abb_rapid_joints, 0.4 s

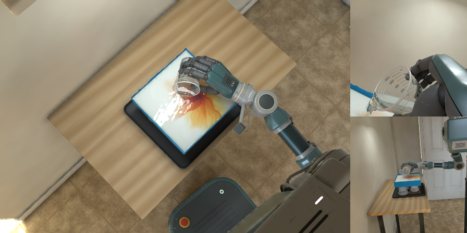R joints -21 16 7 116 105 -24 -76, 472 -153 189, 71 44 -54, 56 11 82, 61, tips 15 8 125, 21 83 126, 4 83 125, -13 82 121, -27 80 109. Torso joints 808. Base. Camera 225 106 1224, 17 -15 -97, -62 -78 1
MoveAbsJ [-21.3,16.3,6.8,115.6,105.2,-23.8,-76.1], vmax, fine, tool0;
g_MoveTo 60.7;
Set_thumb [15.2,7.6,124.6];
Set_index [21.0,83.4,125.6];
Set_middle [3.9,83.2,125.5];
Set_ring [-12.7,81.8,121.1];
Set_little [-27.2,79.9,109.1];
Set_torso [807.6];
Set_base [0.0,0.0,0.0];

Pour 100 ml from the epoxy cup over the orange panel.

MoveAbsJ [-21.4,13.9,8.0,115.3,106.4,-26.5,-82.0], vmax, fine, tool0;
g_MoveTo 46.1;
Set_thumb [15.1,17.3,124.5];
Set_index [21.0,79.5,125.6];
Set_middle [4.1,80.2,125.1];
Set_ring [-12.7,80.7,120.9];
Set_little [-27.3,79.8,109.1];
